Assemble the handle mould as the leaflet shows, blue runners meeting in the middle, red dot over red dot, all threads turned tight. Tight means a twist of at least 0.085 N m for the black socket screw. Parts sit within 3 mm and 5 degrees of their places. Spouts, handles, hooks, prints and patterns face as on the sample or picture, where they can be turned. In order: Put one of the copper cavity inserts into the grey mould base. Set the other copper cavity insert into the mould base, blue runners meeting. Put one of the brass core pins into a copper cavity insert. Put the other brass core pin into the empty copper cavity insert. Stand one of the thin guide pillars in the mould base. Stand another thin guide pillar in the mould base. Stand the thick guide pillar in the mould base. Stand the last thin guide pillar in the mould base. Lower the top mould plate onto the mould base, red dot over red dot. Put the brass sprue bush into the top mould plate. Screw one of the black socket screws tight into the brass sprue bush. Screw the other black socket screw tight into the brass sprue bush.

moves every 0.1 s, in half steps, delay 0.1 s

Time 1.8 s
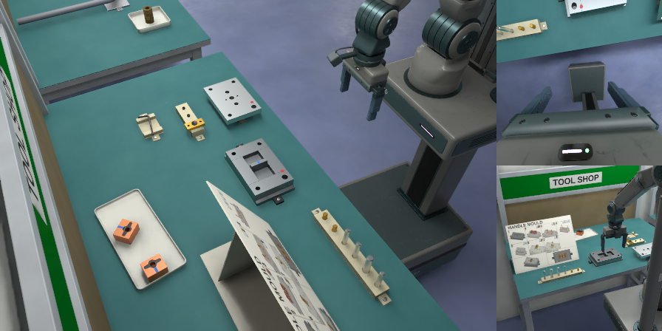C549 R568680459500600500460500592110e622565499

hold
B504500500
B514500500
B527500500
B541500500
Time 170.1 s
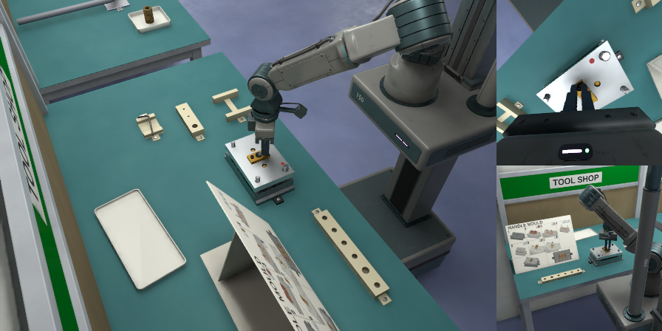C549 R510715453500600499490499401008e577606428

hold
R499500504500502500516
hold
hold
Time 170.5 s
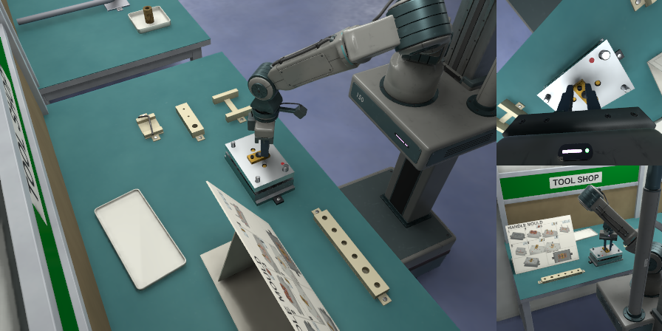C549 R510715454500600500489500401024e577606428

hold
hold
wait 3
R501500498
hold
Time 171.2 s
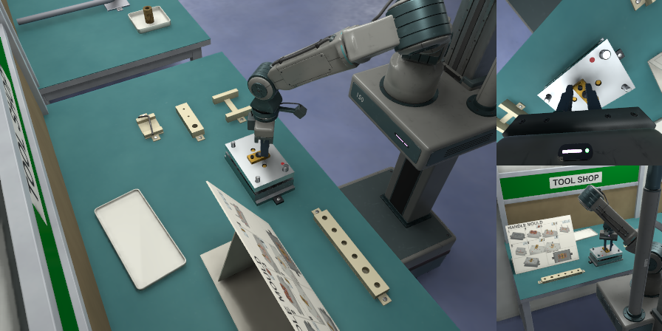C549 R510715454500600500488500401024e577606428

R501500498
hold
hold
R500476500500496500536
R500448500500490500500e523476507
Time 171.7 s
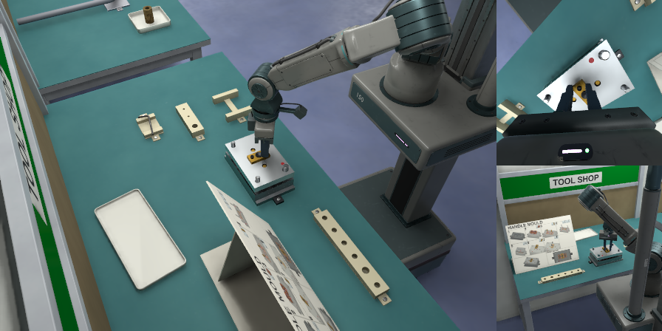C549 R510716454500600500488500401024e578606428

R500420500500478500500
R500410500500470500500
R499418502500472500500
R499438502500478500500
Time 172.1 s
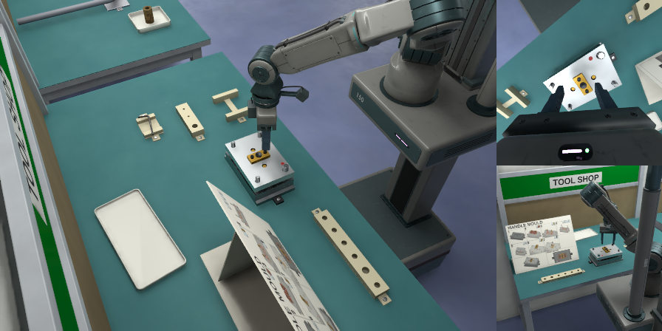C549 R510701453500600500502500400060e583599432

R500468500
R500488500500496500500
R501500498
hold
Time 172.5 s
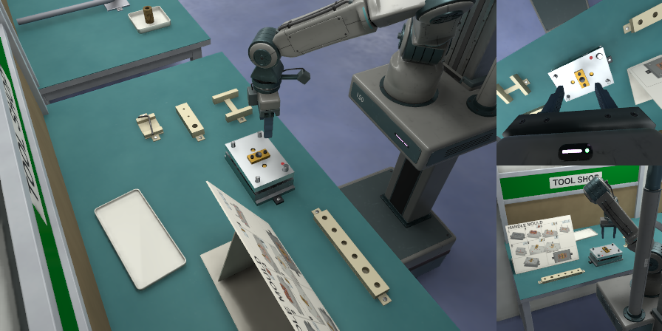C549 R510693454500600500512500401060e586594435

hold
hold
hold
hold
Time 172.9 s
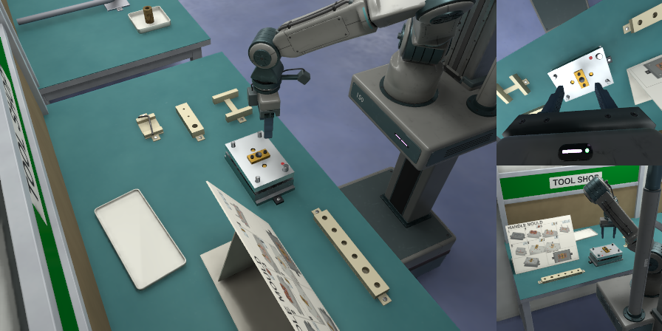C549 R510693453500600500512500401060e586594435

hold
hold
hold
hold
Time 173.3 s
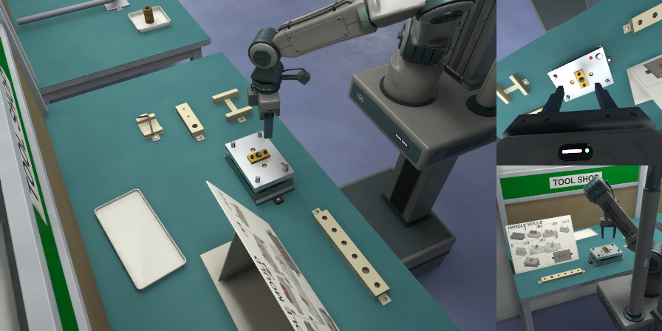C549 R510693453500600500512500401060e586594435

done
